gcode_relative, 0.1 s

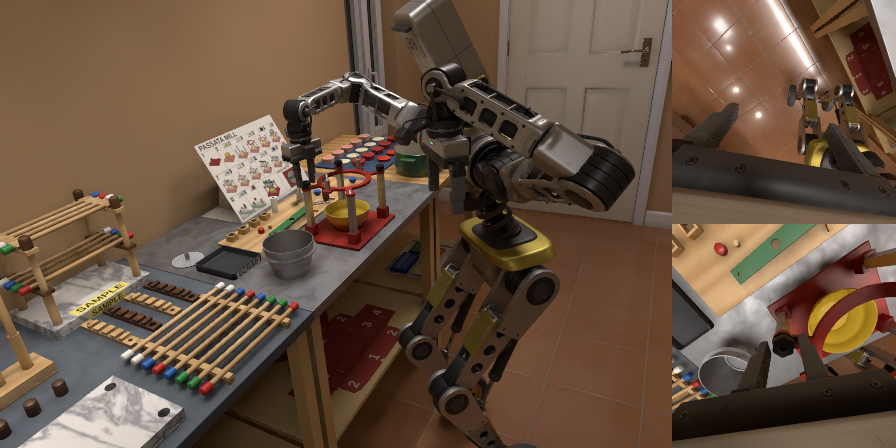R 408 -285 190, 0 0 -100, -91 -42 0, 35. L 240 299 326, 0 0 -100, -8 -100 0, 110. Base. Camera 630 1125 709, -19 -89 -43, -96 25 -10

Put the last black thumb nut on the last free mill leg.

T1 G91 G1 X-1.2 Y-2.0 Z9.7
